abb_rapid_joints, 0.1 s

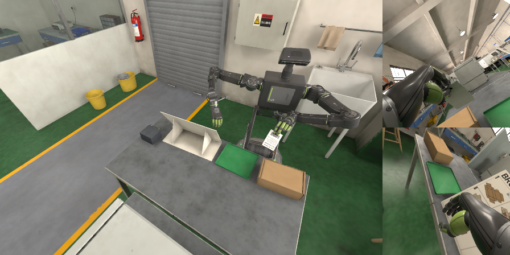R joints 52 100 -56 115 109 -50 -24, 381 -394 907, 0 1 -100, 81 58 1, 26, tips 15 26 124, 21 67 126, 4 67 125, -12 68 121, -27 70 109. L joints 95 31 -113 133 -22 -85 110, 479 -4 1023, 82 -33 -47, -44 16 -88, 0, tips 15 -41 123, 25 -51 125, 4 -51 124, -10 -43 56, -22 -42 51. Torso joints 339. Base. Camera 1382 -196 1825, -67 -28 -69, -36 93 -3
T_ROB_R: MoveAbsJ [52.2,99.7,-55.8,115.1,108.7,-49.6,-24.3], vmax, fine, tool0;
T_ROB_R: g_MoveTo 26.1;
T_ROB_R: Set_thumb [14.6,26.1,124.3];
T_ROB_R: Set_index [20.7,67.1,125.5];
T_ROB_R: Set_middle [3.8,67.4,125.2];
T_ROB_R: Set_ring [-12.4,68.1,121.4];
T_ROB_R: Set_little [-27.1,69.6,109.4];
T_ROB_L: MoveAbsJ [95.4,30.8,-113.0,133.2,-22.0,-84.9,109.5], vmax, fine, tool0;
T_ROB_L: g_MoveTo 0.0;
T_ROB_L: Set_thumb [14.8,-41.1,123.0];
T_ROB_L: Set_index [24.6,-50.7,124.6];
T_ROB_L: Set_middle [3.7,-50.7,123.9];
T_ROB_L: Set_ring [-10.0,-42.9,55.5];
T_ROB_L: Set_little [-21.8,-41.5,50.6];
Set_torso [338.9];
Set_base [0.0,0.0,0.0];

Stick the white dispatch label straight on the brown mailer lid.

T_ROB_R: MoveAbsJ [52.2,99.8,-55.9,115.1,108.9,-49.5,-24.5], vmax, fine, tool0;
T_ROB_R: g_MoveTo 26.5;
T_ROB_R: Set_thumb [14.5,25.8,124.3];
T_ROB_R: Set_index [20.7,67.3,125.6];
T_ROB_R: Set_middle [3.8,67.8,125.7];
T_ROB_R: Set_little [-27.2,69.5,109.4];
T_ROB_L: MoveAbsJ [95.4,30.7,-113.0,133.2,-22.0,-85.0,109.4], vmax, fine, tool0;
T_ROB_L: Set_thumb [15.3,-61.8,113.8];
T_ROB_L: Set_index [21.1,-42.0,121.7];
T_ROB_L: Set_middle [5.5,-42.7,119.9];
T_ROB_L: Set_ring [-10.3,-42.4,55.7];
T_ROB_L: Set_little [-21.2,-40.8,51.2];
Set_base [10.0,30.1,-0.3];
